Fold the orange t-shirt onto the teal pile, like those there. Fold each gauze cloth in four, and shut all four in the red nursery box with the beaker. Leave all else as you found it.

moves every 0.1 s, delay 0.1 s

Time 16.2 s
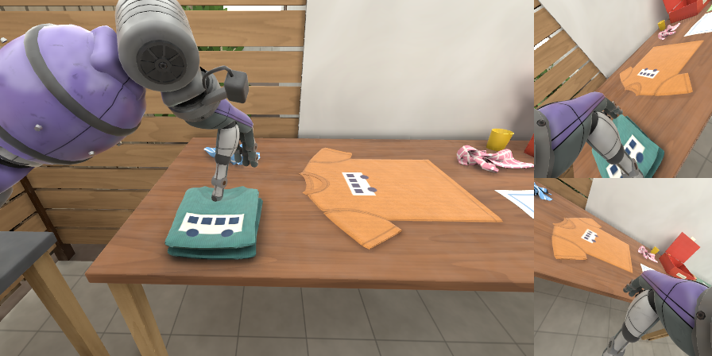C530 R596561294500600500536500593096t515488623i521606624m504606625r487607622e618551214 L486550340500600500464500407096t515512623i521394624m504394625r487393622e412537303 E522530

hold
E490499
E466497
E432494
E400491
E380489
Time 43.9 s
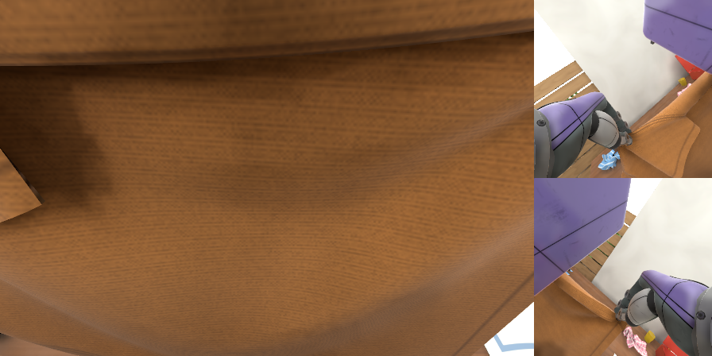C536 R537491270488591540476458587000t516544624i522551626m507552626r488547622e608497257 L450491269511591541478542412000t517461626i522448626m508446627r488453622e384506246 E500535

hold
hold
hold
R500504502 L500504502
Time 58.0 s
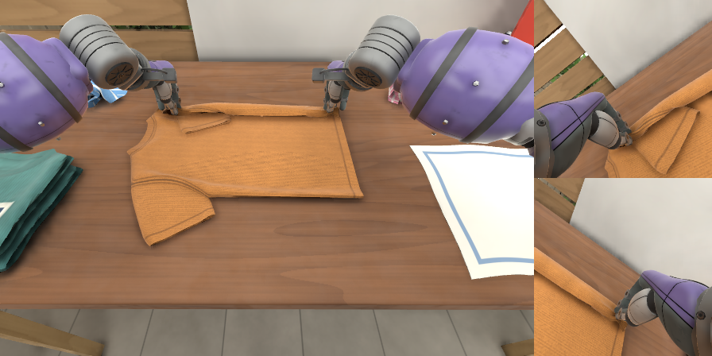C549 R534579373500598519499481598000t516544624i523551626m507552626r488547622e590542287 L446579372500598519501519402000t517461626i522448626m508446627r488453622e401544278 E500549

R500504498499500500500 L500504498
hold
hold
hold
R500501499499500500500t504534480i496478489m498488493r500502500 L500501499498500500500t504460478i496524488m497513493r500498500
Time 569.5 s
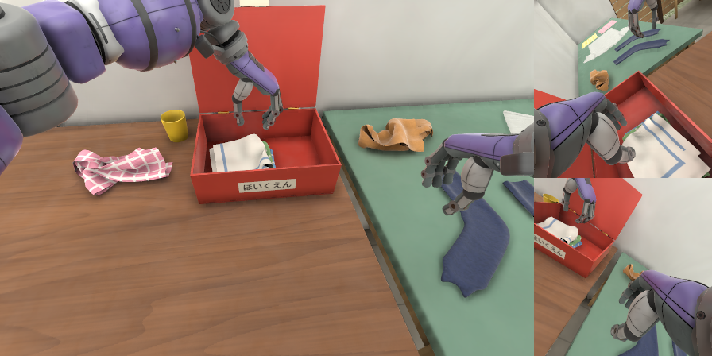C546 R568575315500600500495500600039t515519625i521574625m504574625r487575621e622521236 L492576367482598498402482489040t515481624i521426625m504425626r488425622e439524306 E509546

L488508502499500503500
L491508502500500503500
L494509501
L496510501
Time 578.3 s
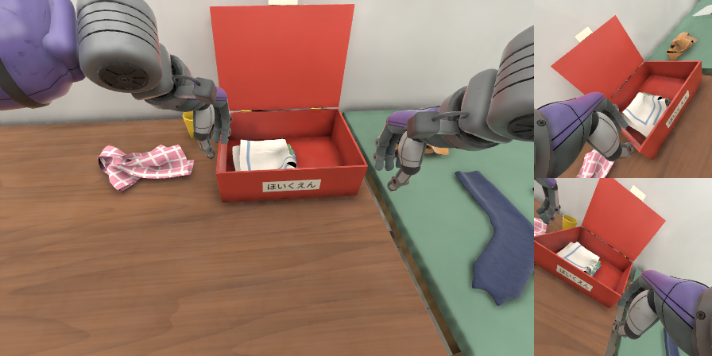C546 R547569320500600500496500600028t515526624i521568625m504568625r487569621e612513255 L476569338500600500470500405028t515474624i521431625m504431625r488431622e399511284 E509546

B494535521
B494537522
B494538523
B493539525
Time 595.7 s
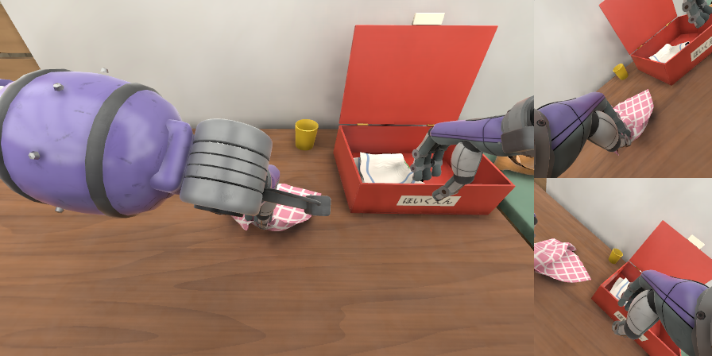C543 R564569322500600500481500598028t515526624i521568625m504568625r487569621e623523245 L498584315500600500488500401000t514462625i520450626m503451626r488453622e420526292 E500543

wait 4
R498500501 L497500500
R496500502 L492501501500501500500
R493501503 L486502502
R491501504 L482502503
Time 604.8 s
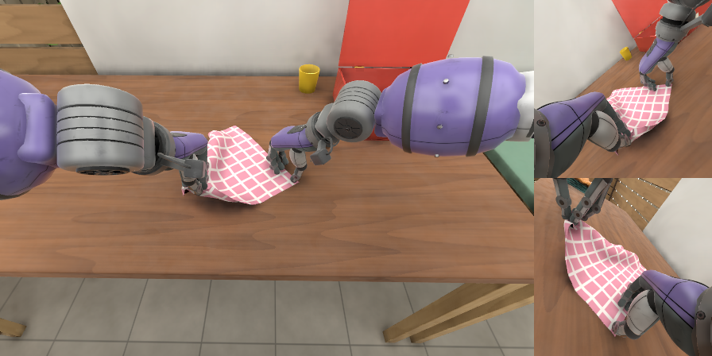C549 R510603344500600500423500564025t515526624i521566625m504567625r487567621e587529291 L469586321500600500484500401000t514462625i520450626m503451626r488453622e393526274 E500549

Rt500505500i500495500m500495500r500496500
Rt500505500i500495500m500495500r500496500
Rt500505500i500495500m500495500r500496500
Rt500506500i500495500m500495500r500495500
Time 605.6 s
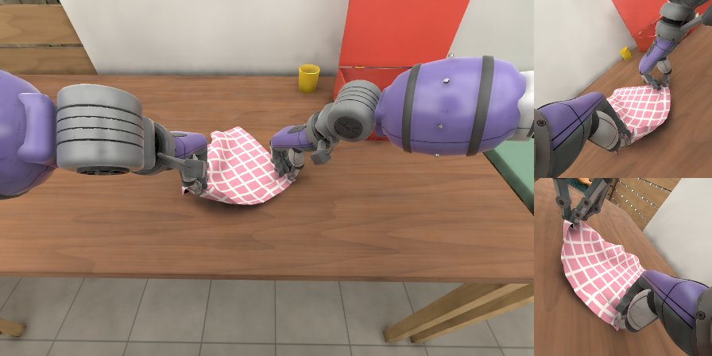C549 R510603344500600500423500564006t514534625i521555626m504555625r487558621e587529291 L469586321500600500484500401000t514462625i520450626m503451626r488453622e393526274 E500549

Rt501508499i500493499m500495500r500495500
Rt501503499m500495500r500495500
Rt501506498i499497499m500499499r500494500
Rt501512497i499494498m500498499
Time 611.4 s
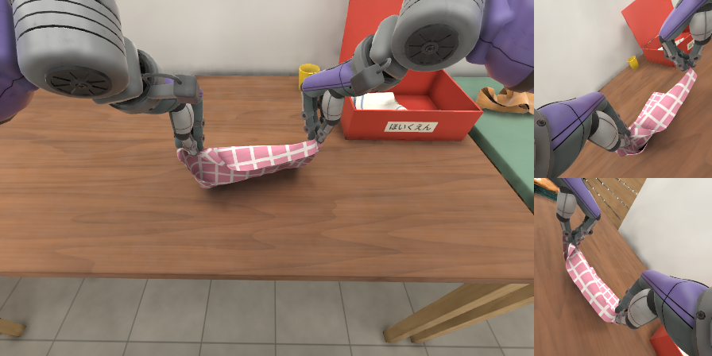C549 R521567335500600500441500581000t514539625i521552626m504550626r487547622e601511279 L470567327500600500486500401000t514462625i520450626m503451626r488453622e395517275 E500549

R506483495500505500500 L501483504500499500500
R505483496500505500500e502490494 L500484504
R505482496500506500500e501488494 L501483503500499500500
R505483496499506499500 L501483503
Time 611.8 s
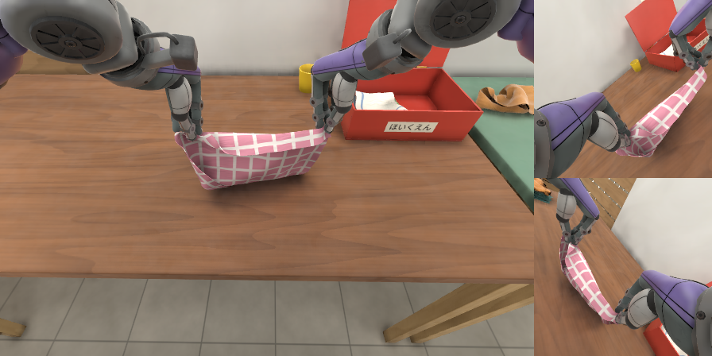C549 R523560333500600500447499585000t514539625i521552626m504550626r487547622e603508276 L470560328500600500487500401000t514462625i520450626m503451626r488453622e397514275 E500549

R504482496499506500500 L500483502500499500500
R503482497500506500500 L500483502500499500500
R503483498500505500500 L500482501
R502482498500505499500 L500482500500499501500
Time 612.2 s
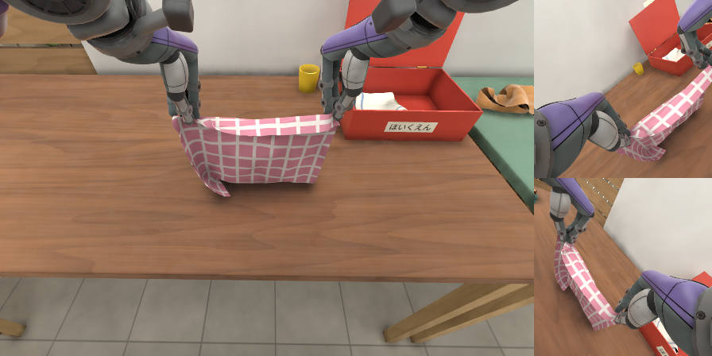C549 R525553331500600500455500589000t514539625i521552626m504550626r487547622e603504274 L471553329500600500488500401000t514462625i520450626m503451626r488453622e398511275 E500549

R502482499500506499500e499499501 L500482500500498501500
R502482499500506500500 L500483500
R502482499500505500500 L500482500500499500500e503488498
R501481499500505500500e497494500 L499481500500499500500
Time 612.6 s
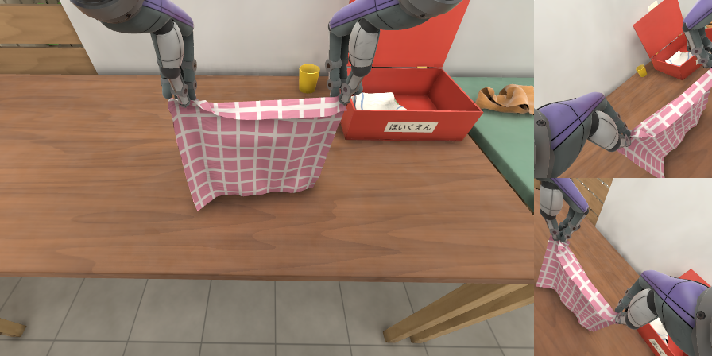C549 R526545331500600500463500593000t514539625i521552626m504550626r487547622e602503274 L471545330500600500490500400000t514462625i520450626m503452626r488453622e399508276 E500549

R501481498500506500500e497500503 L499481500
R501482499500506500500e497498502 L500483500500499500500
R501486500500504500500 L500485500500499500500
R500490500500503500500 L500489500
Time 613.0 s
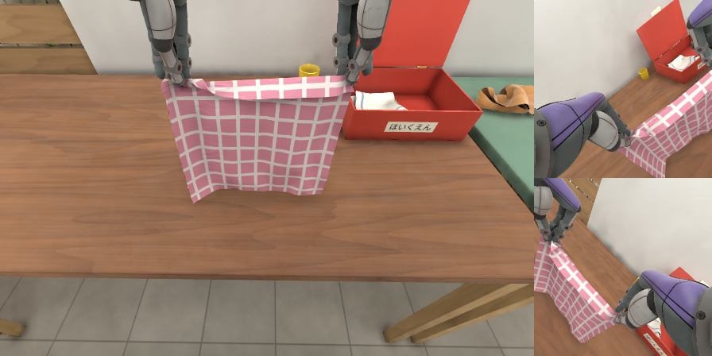C549 R526537330500600500470500595000t514539625i521552626m504550626r487547622e601501274 L471538329500600500492500400000t514462625i520450626m503452626r488453622e400503275 E500549

R500495500
hold
L499500501
hold
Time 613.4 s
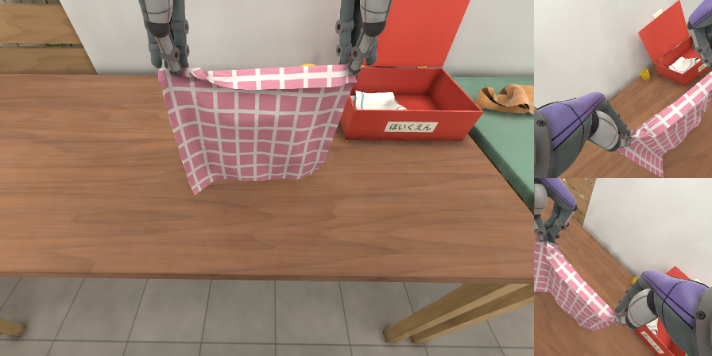C549 R526535330500600500473500596000t514539625i521552626m504550626r487547622e600500274 L471535329500600500492500400000t514462625i520450626m503452626r488453622e401502275 E500549

hold
hold
hold
hold
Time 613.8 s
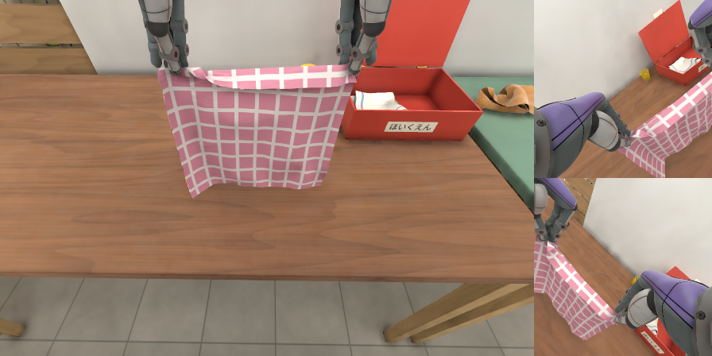C549 R526535330500600500473500596000t514539625i521552626m504550626r487547622e600500274 L471535330500600500492500400000t514462625i520450626m503452626r488453622e401502275 E500549

hold
hold
hold
hold
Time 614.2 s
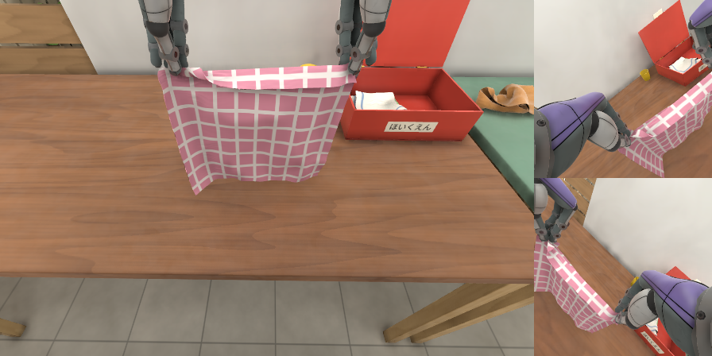C549 R526535330500600500473500596000t514539625i521552626m504550626r487547622e600500274 L471535330500600500492500400000t514462625i520450626m503452626r488453622e401502275 E500549

hold
hold
hold
hold
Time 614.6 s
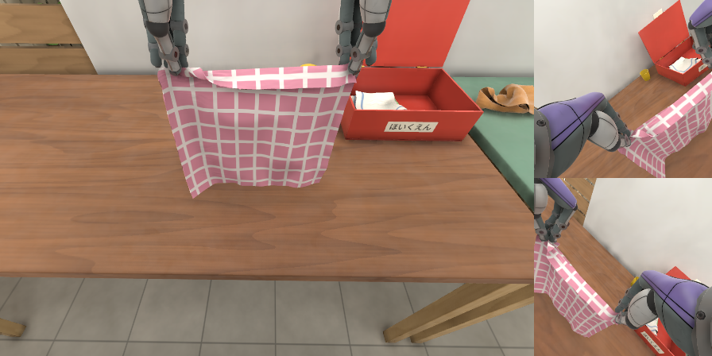C549 R526535330500600500473500596000t514539625i521552626m504550626r487547622e600500274 L471535330500600500492500400000t514462625i520450626m503452626r488453622e401502275 E500549

hold
hold
hold
hold
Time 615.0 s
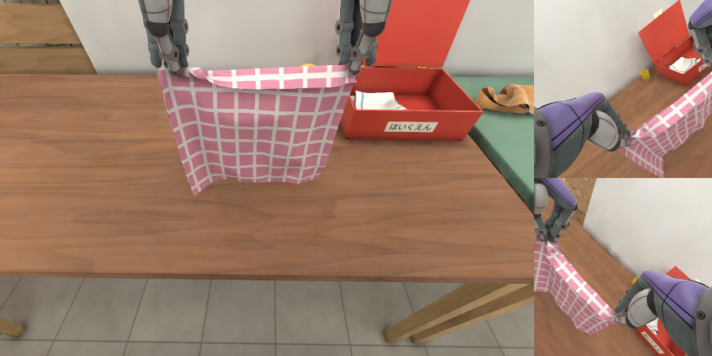C549 R526535330500600500473500596000t514539625i521552626m504550626r487547622e600500274 L471535330500600500492500400000t514462625i520450626m503452626r488453622e401502275 E500549

hold
hold
hold
hold
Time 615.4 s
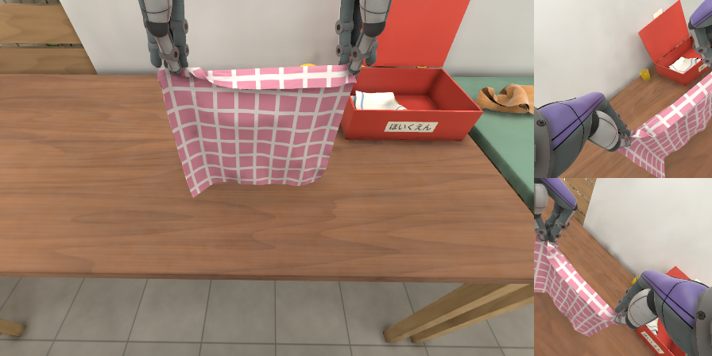C549 R526535330500600500473500596000t514539625i521552626m504550626r487547622e600500274 L471535330500600500492500400000t514462625i520450626m503452626r488453622e401502275 E500549

hold
hold
hold
hold
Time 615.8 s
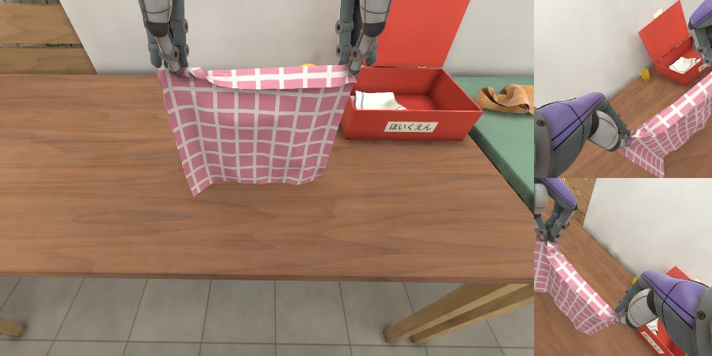C549 R526535330500600500473500596000t514539625i521552626m504550626r487547622e600500274 L471535330500600500492500400000t514462625i520450626m503452626r488453622e401502275 E500549

hold
hold
hold
hold
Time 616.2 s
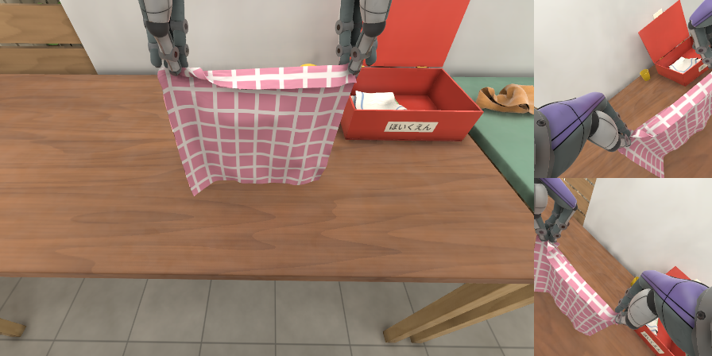C549 R526535330500600500473500596000t514539625i521552626m504550626r487547622e600500274 L471535330500600500492500400000t514462625i520450626m503452626r488453622e401502275 E500549

hold
hold
R499500496 L498500495
R497500491500501500500e500502501 L496500490
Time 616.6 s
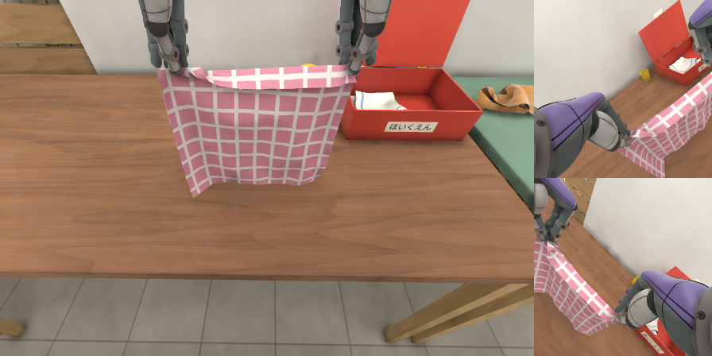C549 R526535330500600500473500596000t514539625i521552626m504550626r487547622e600500274 L471535329500600500492500400000t514462625i520450626m503452626r488453622e401502275 E500549

R494500485500502500500e500505503 L493500485500499500500
R492500482e500503502 L491500482
R492501481500502500500 L491501481500499500500
R492501483 L492502483
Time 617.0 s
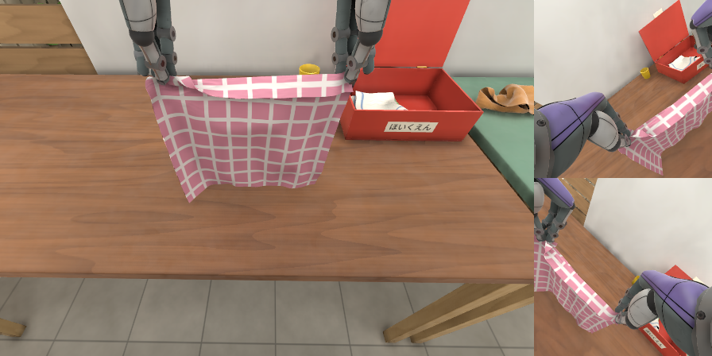C549 R523535324500600500475500597000t514539625i521552626m504550626r487547622e600501275 L468535323500600500493500400000t514462625i520450626m503452626r488453622e397502272 E500549

R493501485500502499500 L493502486
R494502487 L493502487
R495503490500501500500 L494503489
R496503492 L494503492500499500500
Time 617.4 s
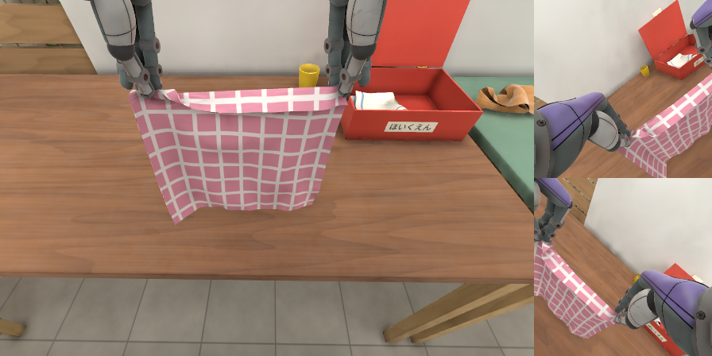C549 R521536318501600500477500597000t514539625i521552626m504550626r487547622e599499275 L465536318500600500493500400000t514462625i520450626m503452626r488453622e394504268 E500549

R497503494 L496503495
R498503497 L497503497
R498505500499501500500 L498505499
R499507501 L498507501499500500500
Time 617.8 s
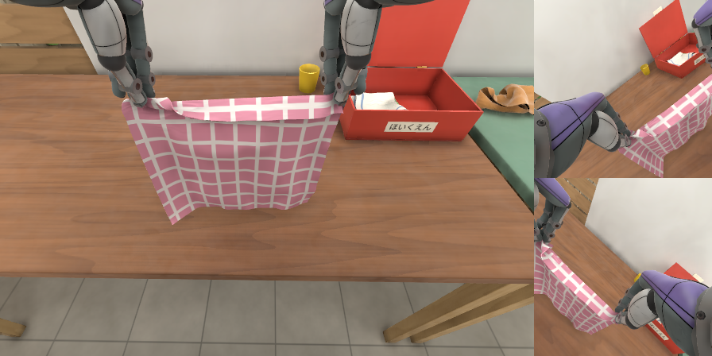C549 R519537316500600500478500597000t514539625i521552626m504550626r487547622e599499275 L464537315500600500494500400000t514462625i520450626m503452626r488453622e392505266 E500549

R500510503498500499500 L499510504498500501500
R501512505 L500512505498500501500
R501512507498500500500 L500512506498500500500
R500511507498500500500 L500511507498500500500
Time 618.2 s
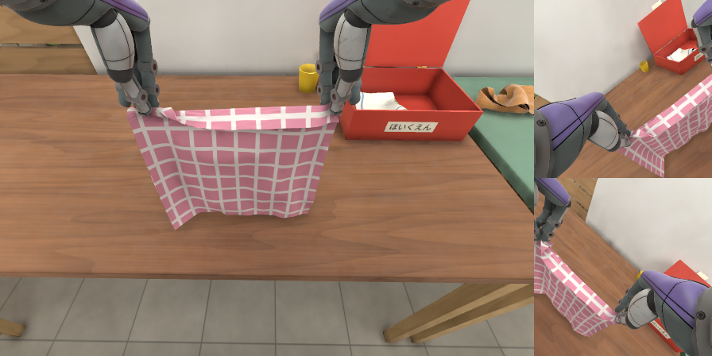C549 R519541317501600498478502598000t514539625i521552626m504550626r487547622e598500277 L463541316500600498494498400000t514462625i520450626m503452626r488453622e392506267 E500549

R500510508498500499500 L500510509497500500500
R500509509498500499500 L500509510
R500509511498500500500 L500509511498500500500e502500503
R500509512497500500500 L500509512498500501500
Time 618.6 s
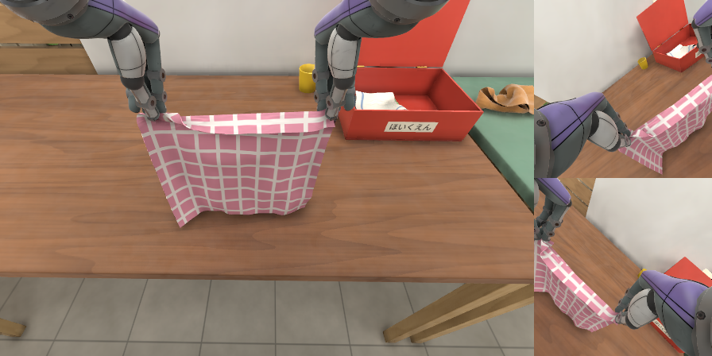C549 R519545321502600495478506597000t514539625i521552626m504550626r487547622e597503279 L463545320500600494494494400000t514462625i520450626m503452625r488453622e393508269 E500549

R501508513 L500508513498500500500
R500508514498500499500 L500509513497500500500
R500509514497500499500e495501505 L499508514497500500500
R500509514497500499500 L499508514497500500500
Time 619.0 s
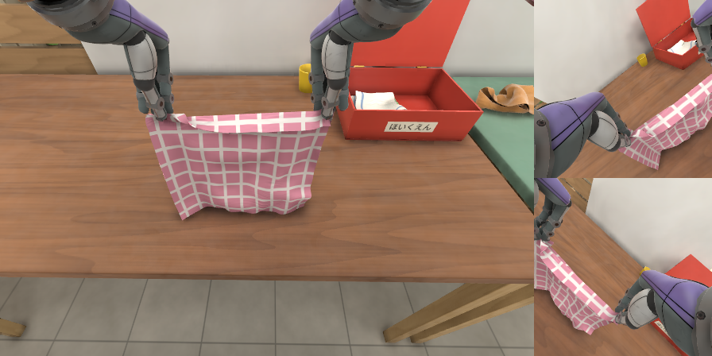C549 R519549326503600491478510597000t514539625i521552626m504550626r487547622e595505281 L463549325500600490494490401000t514462625i520450626m503452625r488453622e394509271 E500549

R500508515498500500500 L500509515498500500500
R500509516497500500500 L500509516498500501500
R500509517497500500500 L500509517497500501500
R501509516497500499500 L500509516497500500500
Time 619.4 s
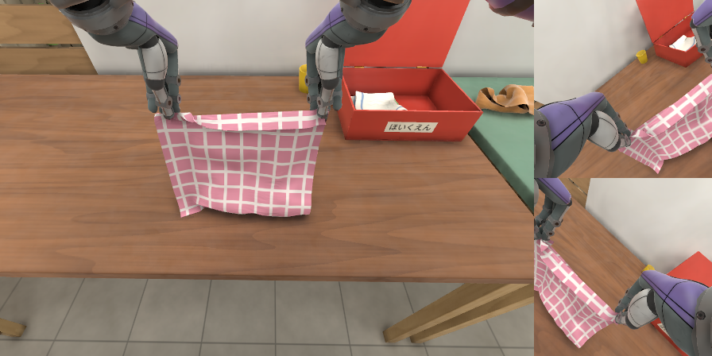C549 R519553332503599486478514597000t514539625i521552626m504550626r487547622e593506284 L463553331499599486494486401000t514462625i520450626m503452625r488453622e397510274 E500549

R500510516497500499500 L500510516497500500500
R500510515497500499500 L499510516497500500500
R500510515 L499510516498500500500
R501510516498500499500 L500510515498500500500
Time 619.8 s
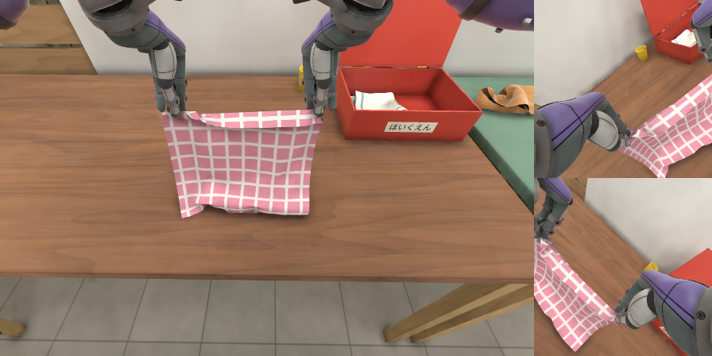C549 R519556338504598482479518596000t514539625i521552626m504550626r487547622e589508287 L463556337499598482494482402000t514462625i520450626m503452625r488453622e400512278 E500549

R501511516497500499500 L500511515497500501500
R500511515 L500511515497500501500
R500512515498500500500 L499512515498500500500
R500512515497500500500 L500512515498500500500e509501507
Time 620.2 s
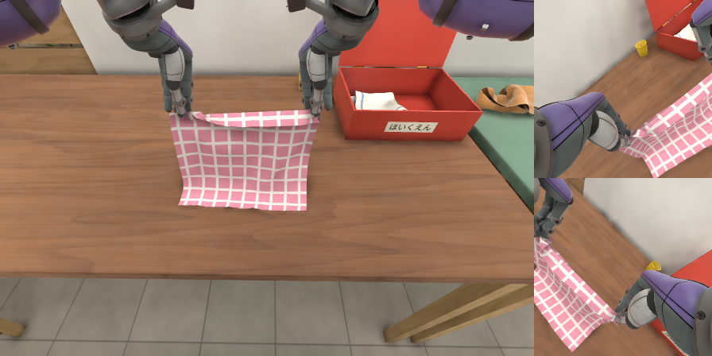C549 R519561345505598479479522595000t514539625i521552626m504550626r487547622e585511290 L463561344499597477495477403000t514462625i520450626m503452625r488453622e404514282 E500549

R500512516497500499500 L500512516498500500500e510503508
R500513515498500499500 L500512515498500501500e510505508
R500513514498500499500 L499513515497500500500e510507508
R500512514498500500500 L500512514497500500500e511506509
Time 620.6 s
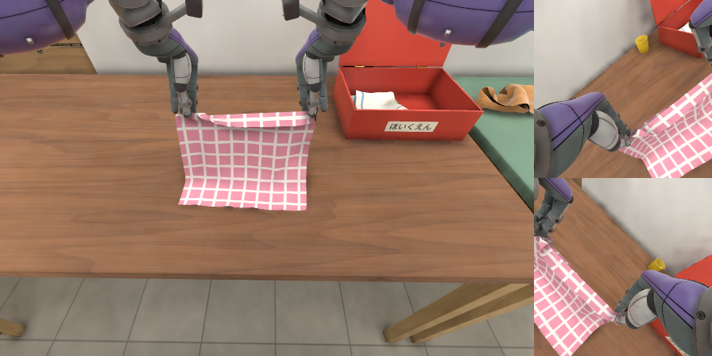C549 R519566351506596474479526594000t514539625i521552626m504550626r487547622e581514293 L463566350498597474495474404000t514462625i520450626m503452625r488453622e408516285 E500549

R500514514497500500500 L500514514497500500500e511506508
R500513514 L500514514498500501500
R500514513498500499500 L499515514498500501500
R501514513497500499500 L499514513498500500500
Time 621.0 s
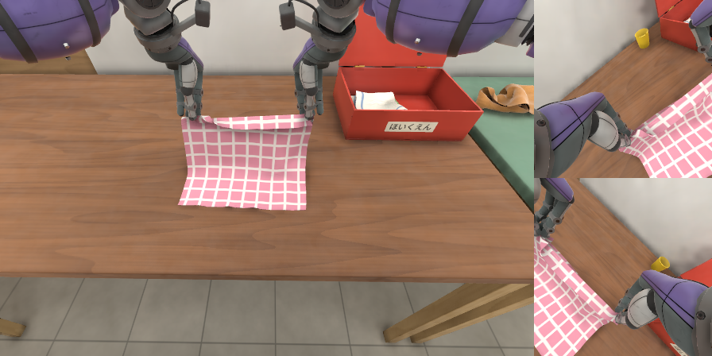C549 R519572357506595471479530593000t514539625i521552626m504550626r487547622e576517295 L463572356498595470495470405000t514462625i520450626m503452625r488453622e413518289 E500549

R500515513497500499500 L500514512497500500500
R500515513498500499500 L500514512497500500500
R500515512498500499500 L500515512
R501515512497500500500 L500515513498500501500
